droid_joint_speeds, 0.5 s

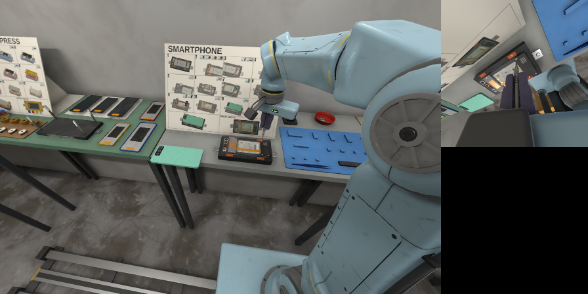R joints -19 7 -3 100 -26 88 14, 450 116 101, 0 -1 -100, -39 -92 1, 7. Torso joints 257. Base. Head 8 46. Camera 20 196 426, 69 10 -72, 14 -99 0

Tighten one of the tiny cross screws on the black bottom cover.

[0.12, -0.02, 0.14, 0.03, 0.01, -0.03, -1.80, 0.99, 0.000, 0.000, 0.000, 0.000, 0.00, 0.00]
